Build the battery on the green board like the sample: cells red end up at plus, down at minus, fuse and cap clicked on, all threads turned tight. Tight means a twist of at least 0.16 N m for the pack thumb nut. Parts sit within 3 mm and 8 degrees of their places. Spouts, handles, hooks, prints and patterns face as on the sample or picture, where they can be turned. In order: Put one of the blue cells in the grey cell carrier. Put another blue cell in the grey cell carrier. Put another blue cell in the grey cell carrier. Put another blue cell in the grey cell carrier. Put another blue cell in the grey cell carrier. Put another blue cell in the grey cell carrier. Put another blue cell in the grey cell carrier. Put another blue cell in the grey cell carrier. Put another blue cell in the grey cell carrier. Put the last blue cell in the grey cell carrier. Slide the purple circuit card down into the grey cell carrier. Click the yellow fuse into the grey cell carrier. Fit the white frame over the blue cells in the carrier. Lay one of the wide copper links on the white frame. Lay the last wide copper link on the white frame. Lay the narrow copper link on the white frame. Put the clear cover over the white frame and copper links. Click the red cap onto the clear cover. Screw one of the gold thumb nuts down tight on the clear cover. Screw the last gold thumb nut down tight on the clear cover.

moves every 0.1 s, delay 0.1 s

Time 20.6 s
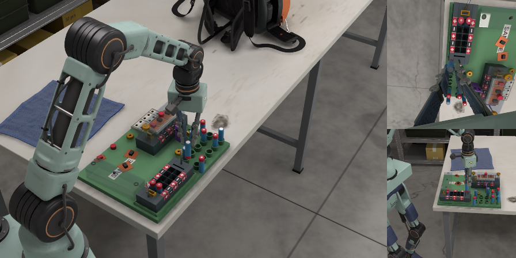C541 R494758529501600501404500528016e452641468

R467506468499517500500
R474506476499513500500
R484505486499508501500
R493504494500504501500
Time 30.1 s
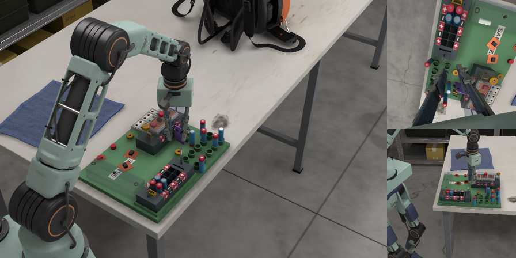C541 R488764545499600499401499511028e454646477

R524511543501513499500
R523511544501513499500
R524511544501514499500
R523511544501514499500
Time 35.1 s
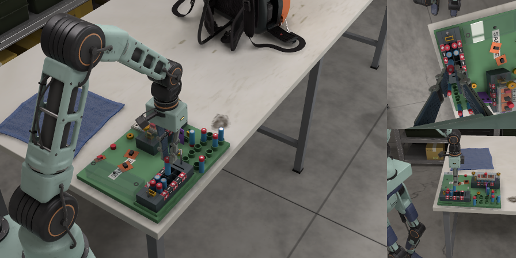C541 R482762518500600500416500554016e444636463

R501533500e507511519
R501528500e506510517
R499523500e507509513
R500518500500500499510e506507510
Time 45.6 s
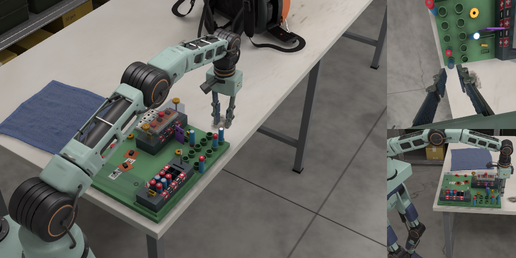C541 R522774571500600500412500548028e472689501

R500505500
R500511500
R500515500
R500514500
R500509500
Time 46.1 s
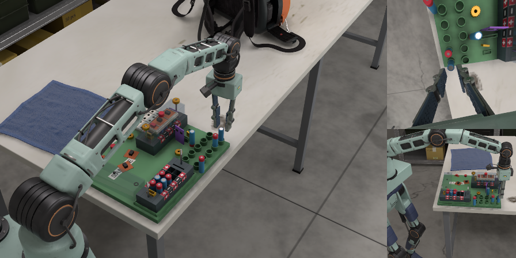C541 R522778571500600500412500548028e472690501

hold
hold
R500500500500500500485
hold
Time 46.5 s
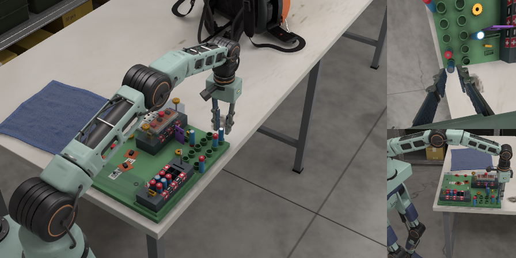C541 R522780571500600500412500548028e473691501

hold
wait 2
R500500500500500500495
hold
hold
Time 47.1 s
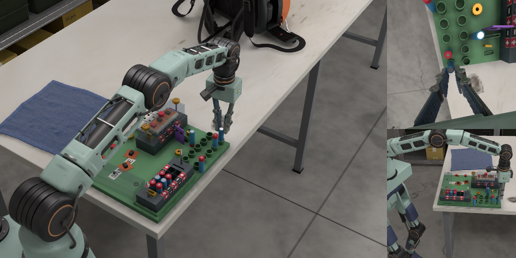C541 R522780571500600500412500548016e473691501

R500488500
R500476500
R500469500
R500469500
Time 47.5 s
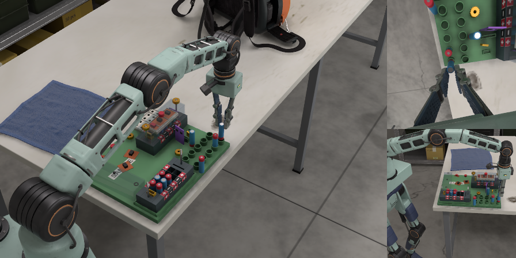C541 R522774571500600500412500548016e472689501

R499472498
R496474493
R490481480500501500500
R483488468
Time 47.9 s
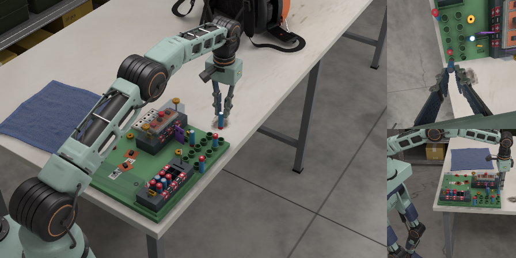C541 R521762569500600500412500548016e471683499

R476494459500501500500e479445473
R472498456499502501500
R470501455499502501500
R469502456
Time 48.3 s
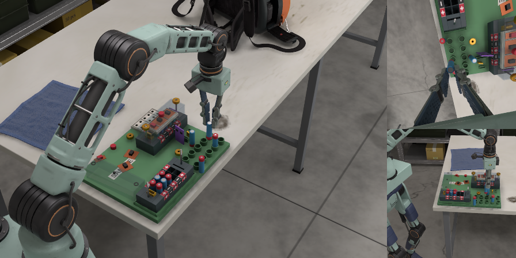C541 R510760551501600501414500551016e462659487

R467502457499502501500
R465503459
R464503461498502501500
R465503464
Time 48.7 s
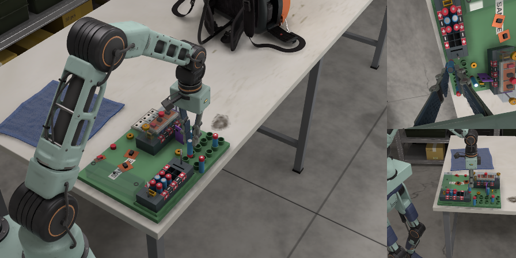C541 R496761533501600501415500553016e453644475

R473503473499501501500
R483502484
R492502494
hold
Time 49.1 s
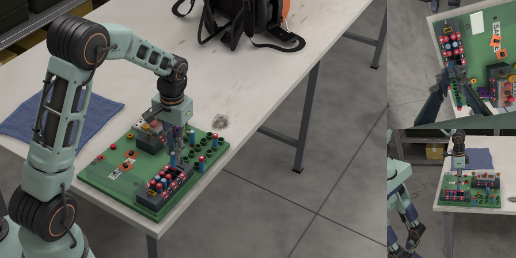C541 R485762523500600500416500554016e446638467

R500500500
hold
R501502500
R501514500
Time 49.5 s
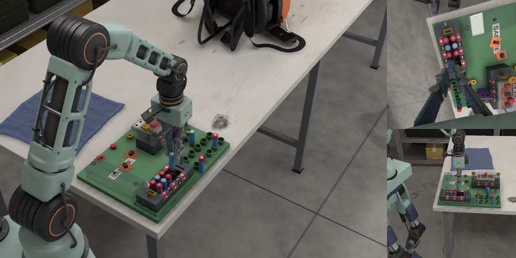C541 R485762523500600500416500554016e446638467

R501527500
R500532500
R500529500
R500523500
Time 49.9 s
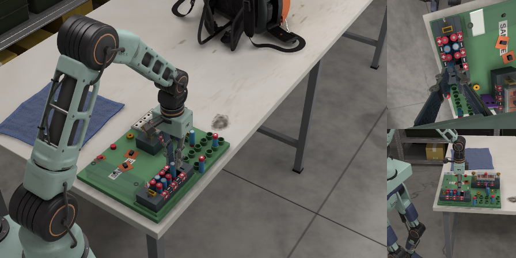C541 R485773523500600499416500554016e449641471

R500517500501500499510
R500509500501500499504
R500503500500500500500
R500500500
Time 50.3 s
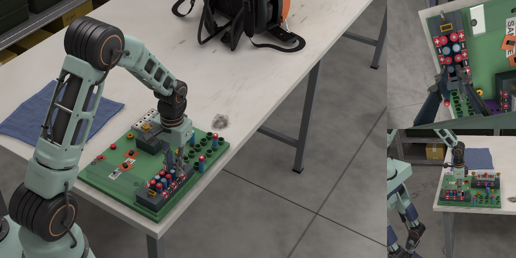C541 R485779523501600500416500554021e451644475

hold
hold
hold
hold
R500487500
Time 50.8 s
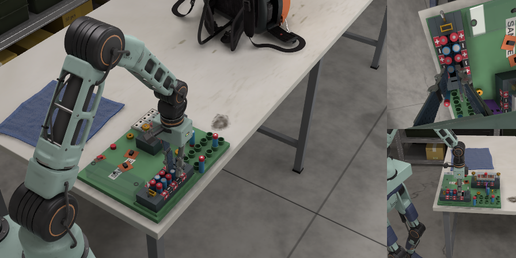C541 R485779523500600500416500554021e451644475

R500474501500500500507
R502468505500501500500
R504469513500502500500
R508476526500503500500
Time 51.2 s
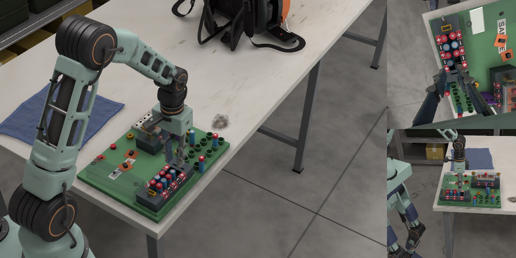C541 R486768524500600500416500555028e449641471

R511484536500504500500
R512497541499505500500
R513506542500505500500
R513514541500504500500
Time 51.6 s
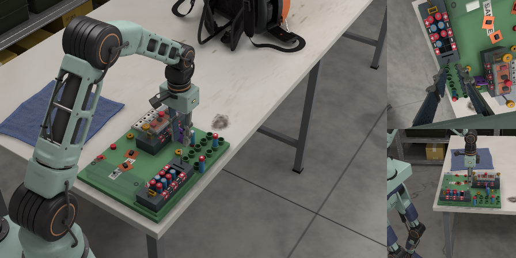C541 R491763540500600499420501560028e450645477

R513517541501504500500
R512519542501505500500
R512518540501505499500
R511514534501504499500
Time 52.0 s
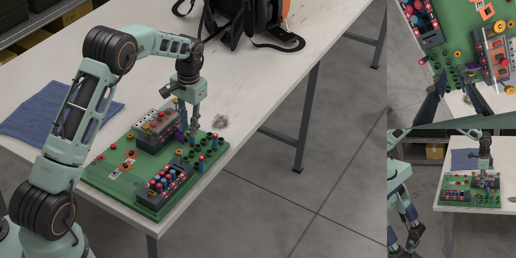C541 R496770558499600499424500565028e456658490

R508510526
R504505514501501499500
R501501505
hold
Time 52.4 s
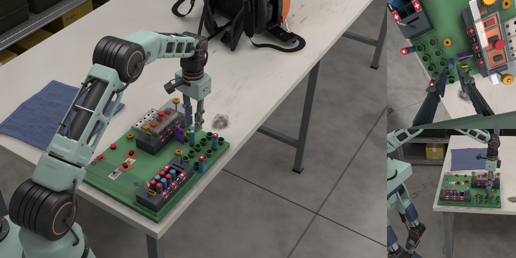C541 R499774568500600499426501568028e459669498

hold
hold
hold
R501505500
R501511500
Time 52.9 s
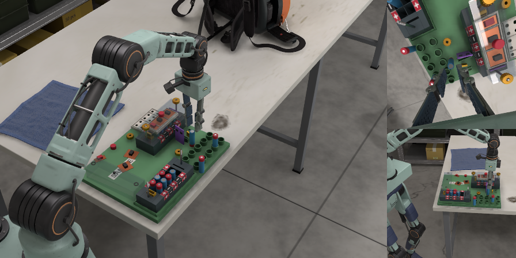C541 R499774567501600500426501568028e458669498

R501515500500500501500
R500515500
R500509500
hold
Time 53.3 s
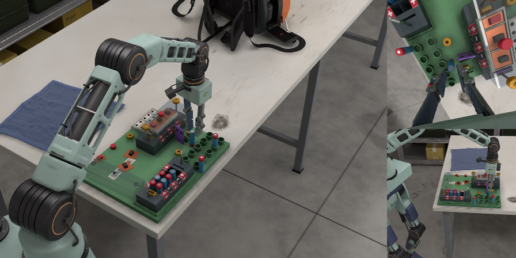C541 R500780567500600500426500568028e460672499

hold
R500500500500500500485
hold
hold
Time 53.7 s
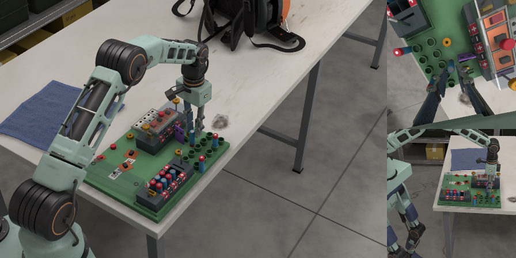C541 R500780567500600500426500568021e460672500

hold
hold
R500500500500500500495
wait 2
R498487499500499500500
R496475497500497500500
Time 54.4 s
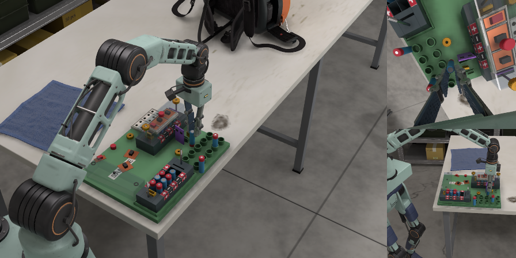C541 R500780567500600500426500568016e460672500

R489469490500493500500
R482472484500488500500
R478478479500484500500
R477485476499482500500
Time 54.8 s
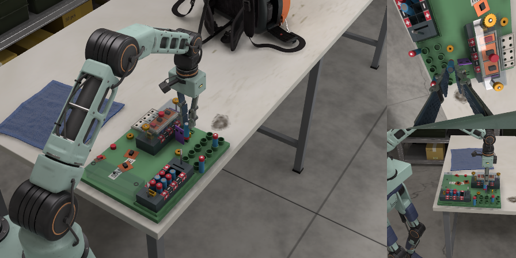C541 R494767562500600501418500557016e456662494

R480491475499482500500
R482493474499482501500
R485494472499482501500
R487495471499482501500
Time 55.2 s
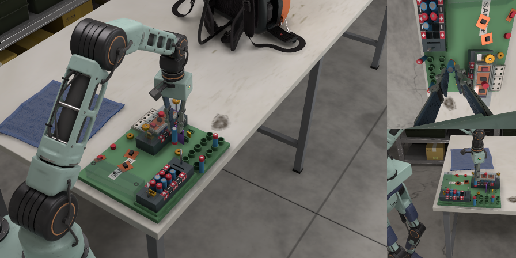C541 R485763551500600500405500532016e452650484

R489496470499482501500
R491497469500483500500
R493497468500482500500
R496497468499482500500
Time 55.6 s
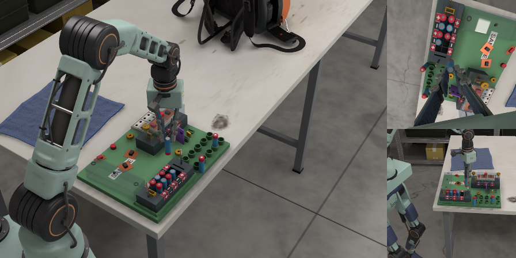C541 R480762538500600501400500505016e449643474

R498499472499485501500
R499502478499489501500
R500502488499494500500
hold
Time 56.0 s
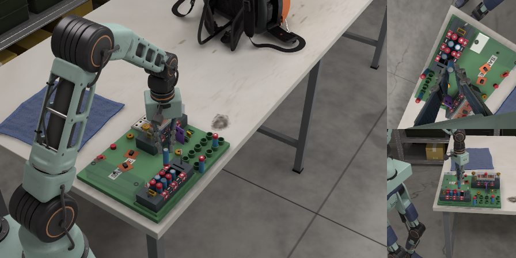C541 R479762526500600500401500485016e448638465

R500500500
hold
R500502500
R500514500
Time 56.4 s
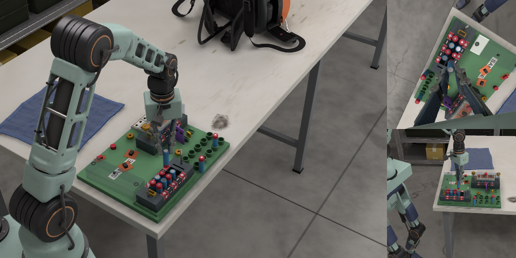C541 R479762526500600500401500484016e448638465

R500527500e506508514
R500532500e507510516
R500529500e508510514
R500523500e507509511
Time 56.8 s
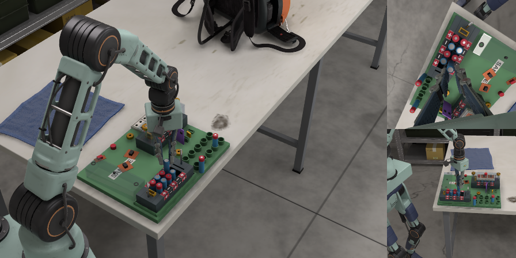C541 R479773526500600499401500484016e450641470

R500517500501500500510e505507509
R500509500501500500504
R500503500
R500500500
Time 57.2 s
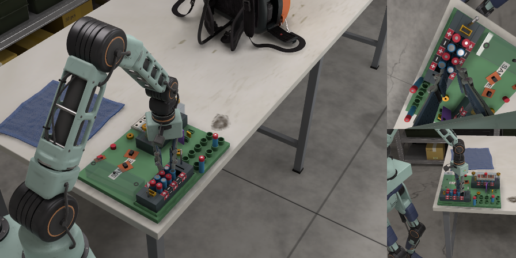C541 R479779526500600500401500484021e453644474

hold
hold
R500492500
R501484500500500500507
R505480499500503500500
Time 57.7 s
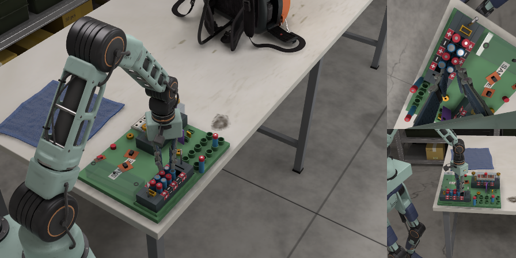C541 R479778526500600500401500484021e452643473

R510479498500506500500
R520480498500511500500
R528481499500516500500
R530484501499519501500
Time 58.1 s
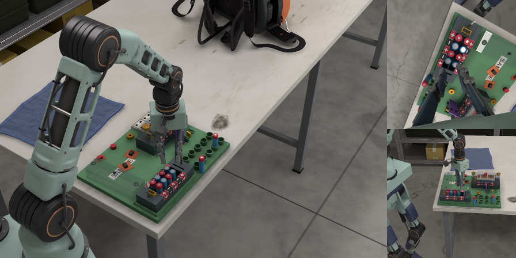C541 R484769526501600501400501493028e451641469

R528487505499519500500
R526494510500518500500
R523501514500518500500
R522513518500519500500
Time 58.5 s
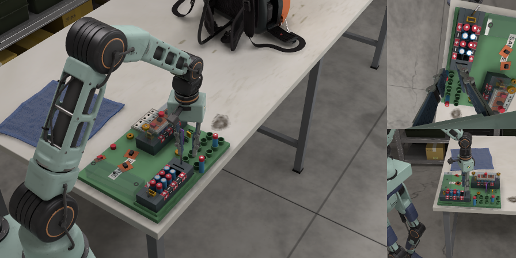C541 R496764528500600500402500521028e454643471

R519523521500518499500
R516525520501515499500
R511520517501512499500
R505510510
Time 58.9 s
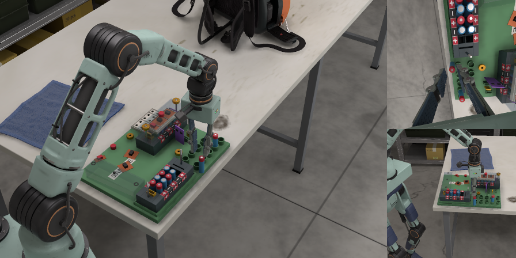C541 R505772536499600500411500546028e460652480

R501503504
hold
R500500499500500500500
hold
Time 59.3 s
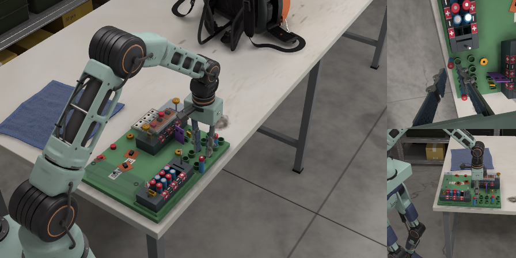C541 R506774539500600500414500551028e461654483

hold
R500504500
R500510500
R500514500
R500515500
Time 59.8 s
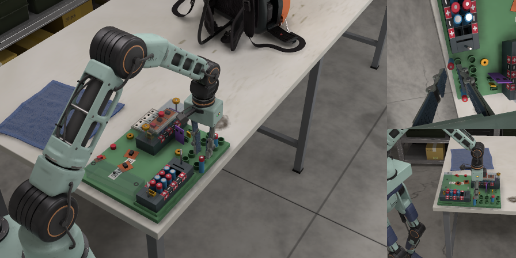C541 R506776538500600500414500551028e462655483

R500509500
hold
hold
R500500500500500500485
hold
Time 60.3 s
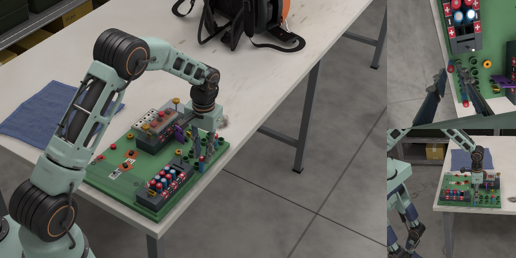C541 R506780538500600500414500551028e463657485

hold
hold
hold
hold
hold
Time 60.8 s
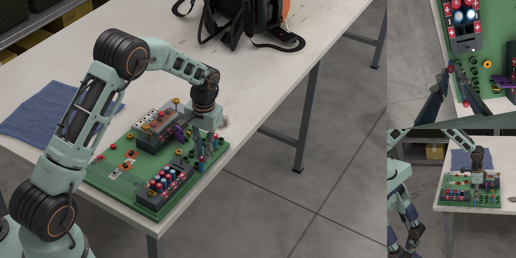C541 R506780538500600500414500551016e463657485

hold
R500500500500500500495
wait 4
R500488500
R500475500
R496468497500501500500
R491469494
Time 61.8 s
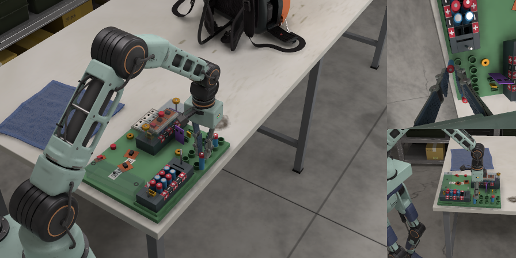C541 R506775538500600500414500551016e461655483

R483475489500501500500
R476480485500501500500
R472486483500501500500
R472491483499502500500
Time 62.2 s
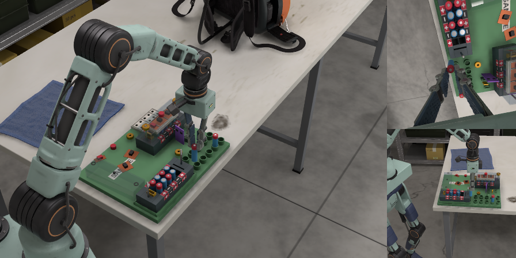C541 R499764534500600501415500552016e454646476

R476497485
R482500489500501501500
R491501494
hold
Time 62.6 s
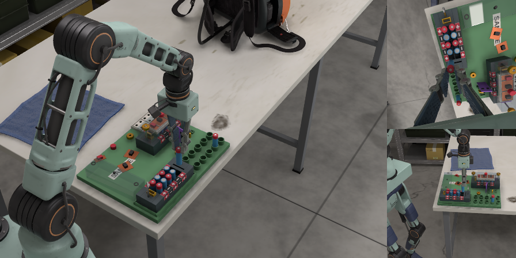C541 R489762528501600500416500554016e447640470

hold
hold
R500514500
R500528500
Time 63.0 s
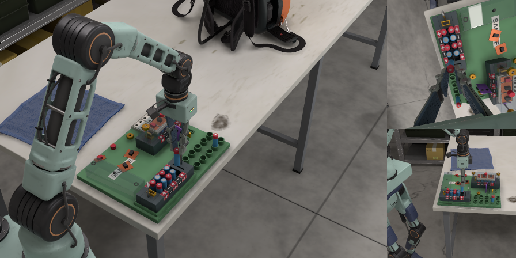C541 R488762527500600500416500554016e447640470

R500533501
R500529500
R499523500
R500518500500500500510
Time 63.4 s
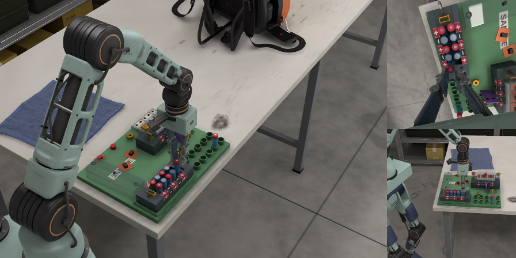C541 R488774527500600500416500554016e451644475

R500509500500500500504
hold
hold
R500500500
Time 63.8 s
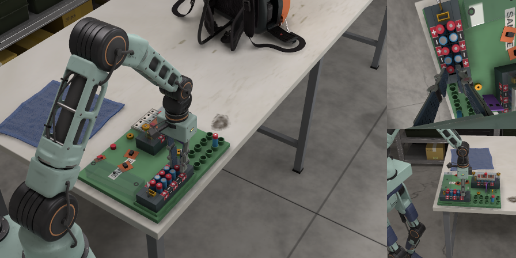C541 R488779527500600500416500554021e453646477

hold
hold
hold
R500487500
R501474501500500500507
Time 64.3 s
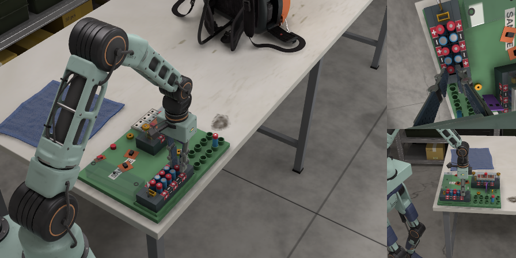C541 R488779527500600500416500554021e453646477

R502464502
R505462505
R513469516
R521481527
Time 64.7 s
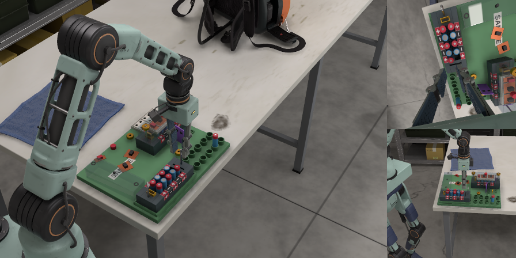C541 R490763529500600500416500554028e449641472

R527497535
R530508538
R531515539
R531518540
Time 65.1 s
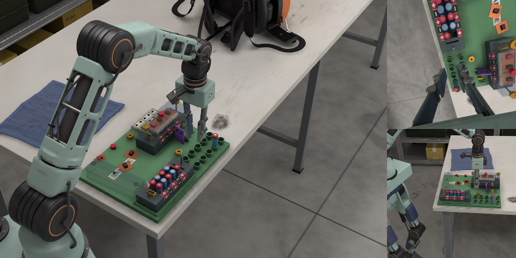C541 R502762544499600500416500554028e456649480

R530520539
R529521538
R523519528
R514516517
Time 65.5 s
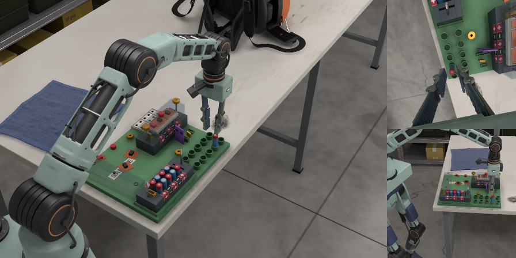C541 R515771561499600499416499554028e466669493

R506509508
hold
hold
R500499500500500499500
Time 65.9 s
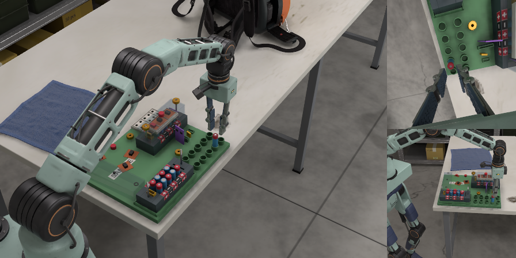C541 R517774564499600500416500554028e469676497

hold
R500501500
R501505500
R501510500
